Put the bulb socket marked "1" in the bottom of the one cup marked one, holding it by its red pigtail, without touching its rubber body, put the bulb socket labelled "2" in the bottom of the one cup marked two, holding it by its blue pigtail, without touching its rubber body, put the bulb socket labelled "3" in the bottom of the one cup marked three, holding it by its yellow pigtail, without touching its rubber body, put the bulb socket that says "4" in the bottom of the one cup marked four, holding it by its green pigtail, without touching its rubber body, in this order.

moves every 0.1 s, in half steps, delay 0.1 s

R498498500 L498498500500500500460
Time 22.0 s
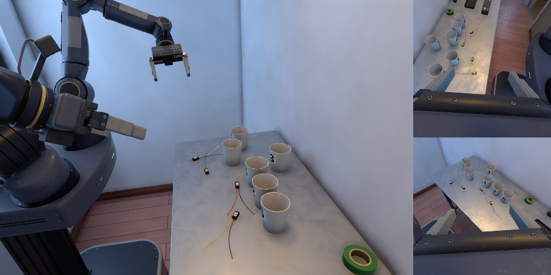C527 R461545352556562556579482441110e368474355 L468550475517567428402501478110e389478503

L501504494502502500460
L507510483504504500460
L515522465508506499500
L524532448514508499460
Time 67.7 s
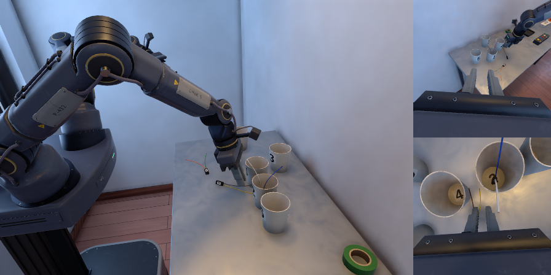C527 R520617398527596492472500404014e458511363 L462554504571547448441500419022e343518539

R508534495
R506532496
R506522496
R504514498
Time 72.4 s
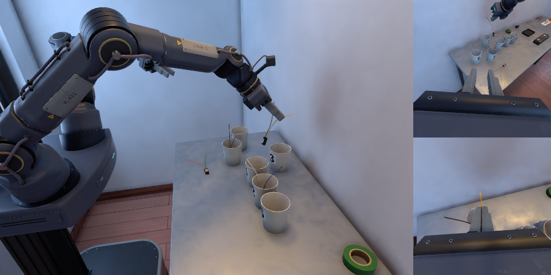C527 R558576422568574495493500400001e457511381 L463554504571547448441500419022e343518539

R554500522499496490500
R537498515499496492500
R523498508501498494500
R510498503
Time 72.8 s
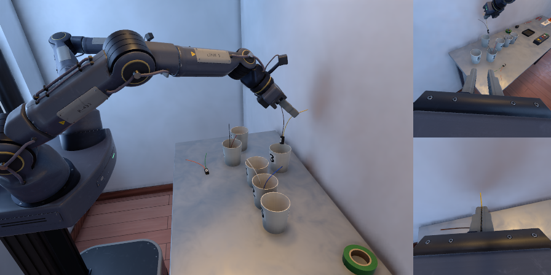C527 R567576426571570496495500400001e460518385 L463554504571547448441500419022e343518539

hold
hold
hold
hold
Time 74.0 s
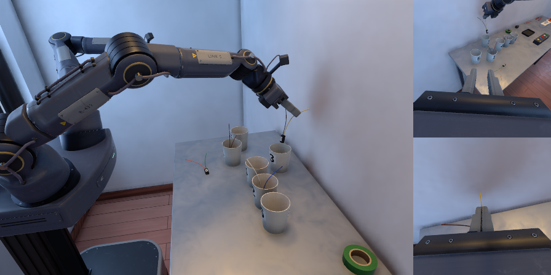C527 R568576426572570497495500400001e461519386 L462554504571547448441500419022e343518539

R495514506
R493532509
R495546508
R496558504
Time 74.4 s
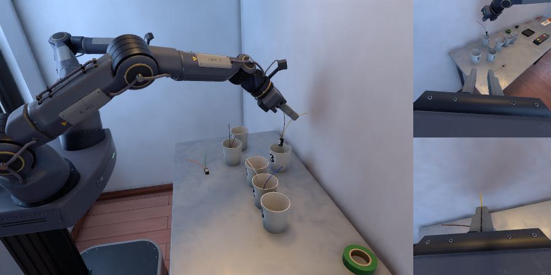C527 R567581428572570497495500400001e461520387 L462554504571547448441500419022e343518539

R500564500
R502564496
R502558496
R500548496
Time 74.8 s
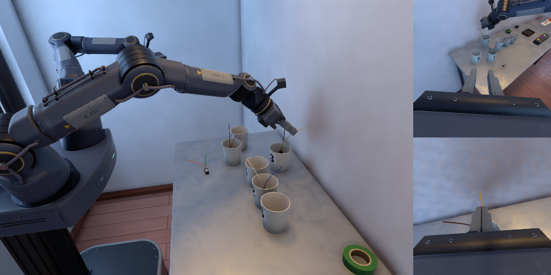C527 R567595429572570497495500400001e463526390 L463554504571547448441500419022e343518539

R498536498
R498522498
R498514498
R498506498
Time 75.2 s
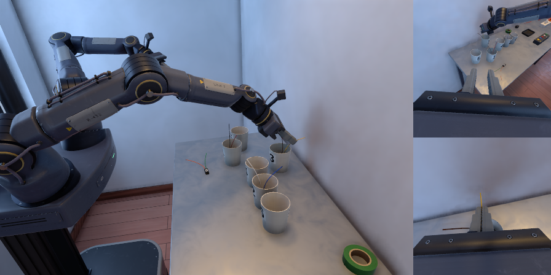C527 R567603428572570497495500400001e464531391 L462554504571547448441500419022e343518539

hold
hold
hold
R498498498500500500521
hold
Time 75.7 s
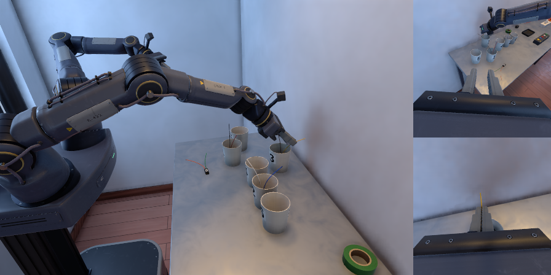C527 R567603428572570497495500400001e464531391 L462554504571547448441500419022e343518539

hold
hold
hold
hold
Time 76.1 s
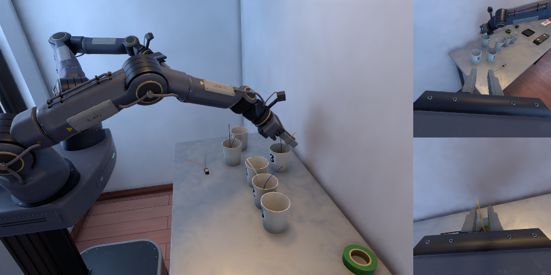C527 R567603428572570497495500400022e464531391 L462554504571547448441500419022e343518539

hold
hold
hold
hold
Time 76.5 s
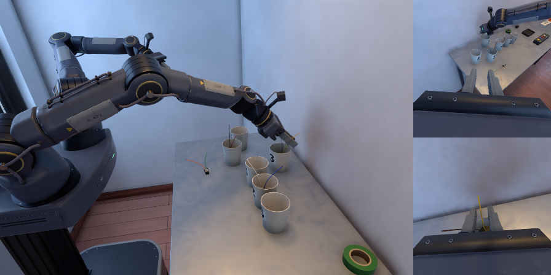C527 R567603428572570497495500400022e464531391 L462554504571547448441500419022e343518539

hold
hold
R492486499500500500508e499492492
R482472499
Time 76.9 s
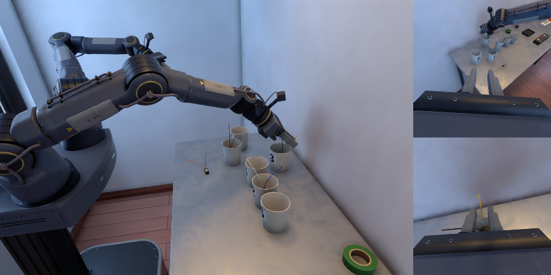C527 R567603428572570497495500400022e464531391 L462554504571547448441500419022e343518539

R466456501498496502500
R451444508497492506500
R435434513495486510500
R423438520493478515500
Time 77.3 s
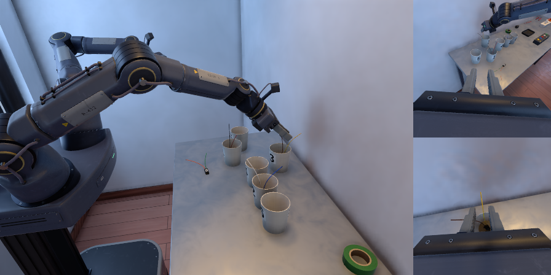C527 R561595429571571498498499400030e462521388 L463554504571547448441500419022e343518539

R414450525490472519500
R408464528488470521500
R402480532488470523500
R400492532488470523500
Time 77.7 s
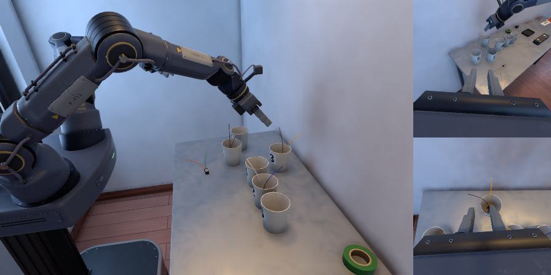C527 R543584435561579505517493402030e455508381 L462554504571547448441500419022e343518540

R396500533488468523500
R394502533488468523500
R398506533488470523500
R402514534488470523500
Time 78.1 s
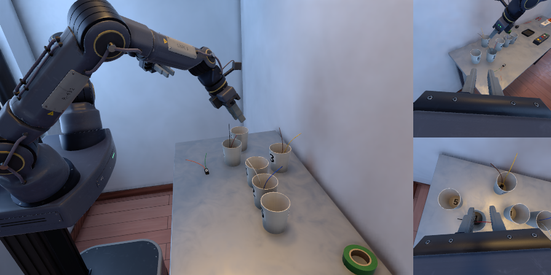C527 R522583442546588509540489409030e451502378 L462554504571547448441500419022e343518540

R408530534488468523500
R418546529488470523500
R432564526488470523500
R440576525490470523500
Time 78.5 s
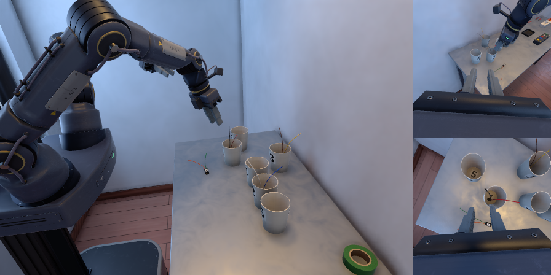C527 R503590449529595509561489422030e452503380 L462554504571547448441500419022e343518540

R451578520490470523500
R463576513490470521500
R479568508490472519500
R488558503491476517500e530566518
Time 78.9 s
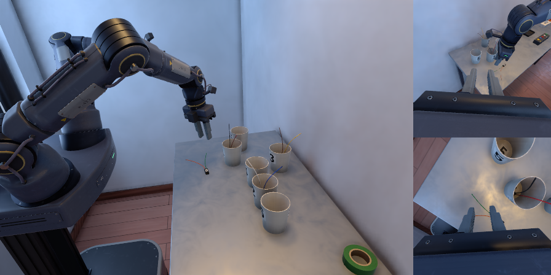C527 R493606454511599505579495439030e458514386 L463554504571547448441500419022e343518539

R494540500493482513500e528564504
R498524498495488508500e524558494
R500512496e514536495
hold
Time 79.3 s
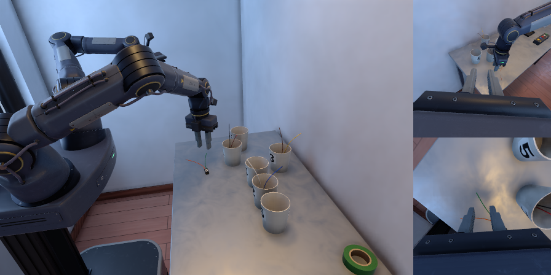C527 R491616455500600500587500451030e464527387 L462554504571547448441500419022e343518539

hold
hold
R498508500
R498518500
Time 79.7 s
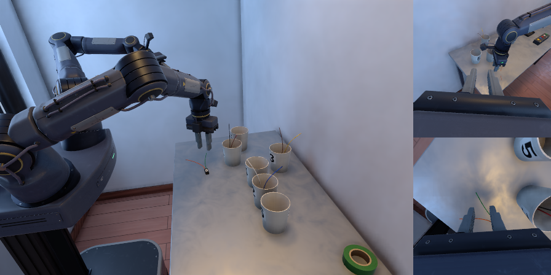C527 R491617455500600500587500451030e465528387 L462554504571547448441500419022e343519539

R498530498
R500534498
R500532498
R498526498
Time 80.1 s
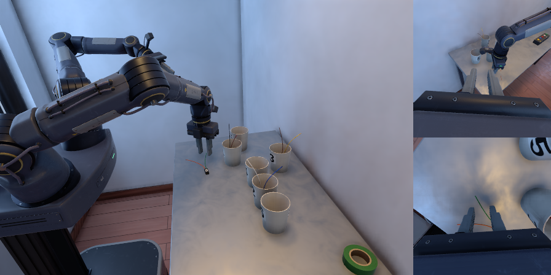C527 R491623455500600500587500451030e465532388 L463554504571547448441500419022e343519539

R498516498
R498508498
R500504498
hold
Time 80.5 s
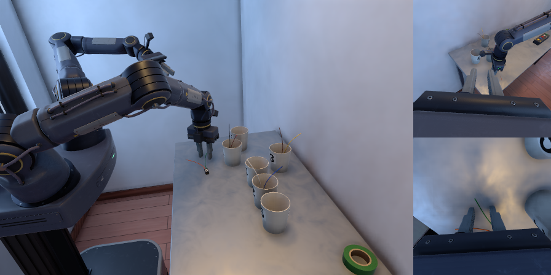C527 R491627455500600500587500451029e466534389 L462554504571547448441500419022e343518539

hold
R500500498500500500471
hold
hold
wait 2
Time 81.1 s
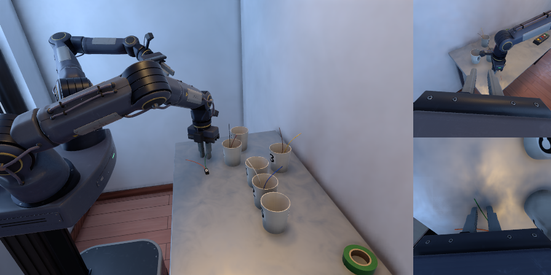C527 R492627455500600500587500451011e466534389 L463554504571547448441500419022e343519539

hold
R498496498
R498490496502500500500
R498478494504502498500
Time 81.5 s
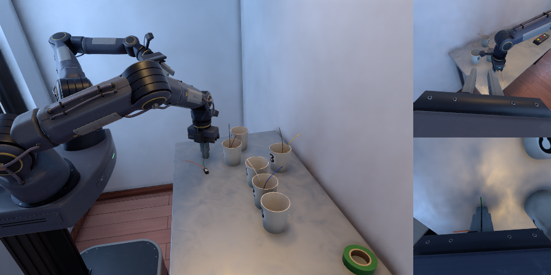C527 R491627455500600500587500451000e466534388 L463554504571547448441500419022e343519539

R497464490506504496500
R499448484507506493500
R500434480509508491500
R500420478511510489500
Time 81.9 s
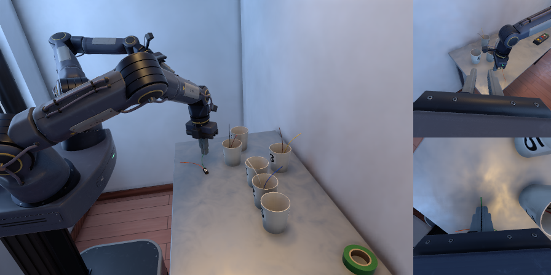C527 R491618452504600504586499448000e464525382 L462554504571547448441500419022e343519539

R500408478515512487500
R502408474515512487500e473440438
R510408471517512487500
R523418468517512487500
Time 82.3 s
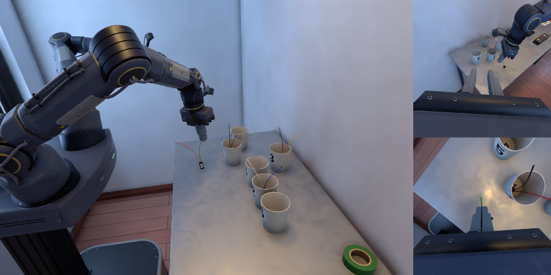C527 R492601448513598513581497442000e459514372 L462554504571547448441500419022e343519539

R535424463515512487500
R547434458515512487500
R560440453517512485500
R568450448517512485500
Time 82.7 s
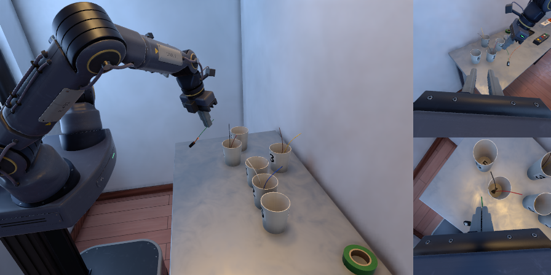C527 R501584440526594524575496433000e452504357 L462554504571547448441500419022e343519539

R576458446517514487500
R578468445515514487500
R580474443515512485500
R578482443515512485500
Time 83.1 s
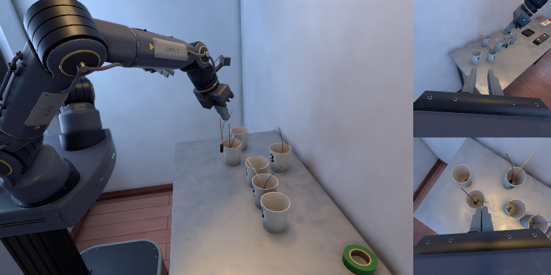C527 R517576428538587531567497426000e450505348 L463554504571547448441500419022e343519539

R580490443517512485500
R572496450515512487500
R561498457511510489500
R545498466509506491500
